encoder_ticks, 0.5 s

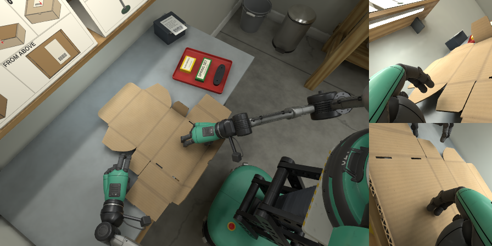R joints 20 19 -50 104 6 -57 18, 449 30 19, 18 0 -98, 79 59 15, 70, tips 15 4 124, 23 89 126, 6 90 125, -10 41 66, -21 39 60. L joints 38 32 -25 43 123 -63 -101, 597 259 42, 35 -51 -78, -43 65 -62, 70, tips 15 -4 124, 24 -89 125, 6 -89 126, -10 -41 66, -22 -39 59. Torso joints 313. Base. Camera 355 321 814, 20 -38 -90, -83 -55 5
2279,2263,1482,3227,2118,1394,2251,70,15,4,124,23,89,126,6,90,125,-10,41,66,-21,39,60,2486,2415,1769,2533,3450,1334,895,70,15,-4,124,24,-89,125,6,-89,126,-10,-41,66,-22,-39,59,313,0,0,2048

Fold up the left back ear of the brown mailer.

2284,2261,1484,3217,2137,1393,2247,69,15,6,124,24,88,126,6,90,126,-10,41,66,-21,39,59,2453,2405,1742,2610,3466,1386,876,70,16,-4,124,24,-89,125,6,-89,126,-10,-41,65,-21,-39,59,313,0,0,2048
